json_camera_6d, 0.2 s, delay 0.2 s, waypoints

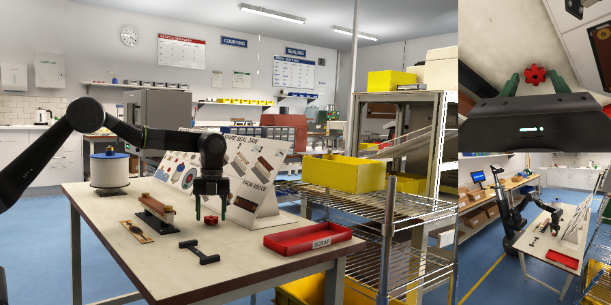R -57 199 1087, -2 99 11, 100 2 5, 66. Base. Camera 350, 3 -99 -11
{"arm": {"position": [-0.057, 0.199, 1.087], "rotation": [-0.050, -0.114, 0.992, 0.998, 0.019, 0.052], "gripper": 0.066}, "base": [0.000, 0.000, 0.000]}

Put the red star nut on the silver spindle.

{"arm": {"position": [-0.057, 0.208, 1.088], "rotation": [-0.057, -0.124, 0.991, 0.998, 0.021, 0.060], "gripper": 0.066}, "base": [0.000, 0.000, 0.000]}
